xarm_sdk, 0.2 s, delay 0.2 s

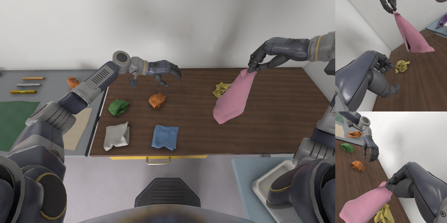R 468 -288 1159, 21 22 -95, 65 70 30, 0, tips 14 50 123, 22 50 125, 3 52 127, -13 47 122, -27 49 109. L 566 -24 1002, 7 -52 -85, -12 85 -52, 45, tips 15 -17 124, 21 -77 125, 4 -77 125, -12 -77 122, -28 -79 109. Base. Head 0 57. Camera 104 -1 1469, 54 0 -84, 0 -100 0
right.set_servo_cartesian([468.1, -287.7, 1158.5, 162.6, 0.1, 136.7])
right.set_gripper_position(0)
right.move_thumb(13.9, 49.7, 122.6)
right.move_index(21.6, 49.8, 125.5)
right.move_middle(3.4, 52.1, 127.3)
right.move_ring(-12.5, 46.7, 122.0)
right.move_little(-27.5, 48.9, 109.0)
left.set_servo_cartesian([566.1, -23.6, 1002.0, -148.6, -0.1, -172.3])
left.set_gripper_position(400)
left.move_thumb(14.8, -16.7, 124.3)
left.move_index(20.7, -76.9, 125.2)
left.move_middle(4.0, -76.7, 125.4)
left.move_ring(-12.3, -77.3, 121.6)
left.move_little(-27.6, -79.2, 109.0)
base.move(0.0, 0.0, 0.0)
head.move(-0.1, 57.4)

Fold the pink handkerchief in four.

right.set_servo_cartesian([468.2, -284.0, 1158.7, 162.7, 0.2, 136.7])
right.move_thumb(19.8, 82.4, 101.6)
right.move_index(18.9, 27.7, 114.0)
right.move_middle(5.1, 37.0, 119.0)
right.move_ring(-12.5, 47.5, 121.9)
right.move_little(-27.0, 49.3, 108.7)
left.set_servo_cartesian([565.9, -19.6, 1002.0, -148.6, -0.1, -172.3])
left.set_gripper_position(403)
left.move_thumb(15.0, -16.5, 124.3)
left.move_index(20.7, -77.0, 125.2)
left.move_middle(4.1, -77.4, 125.4)
left.move_ring(-12.2, -77.4, 121.6)
left.move_little(-27.6, -79.4, 108.9)
base.move(0.1, 0.1, 0.0)
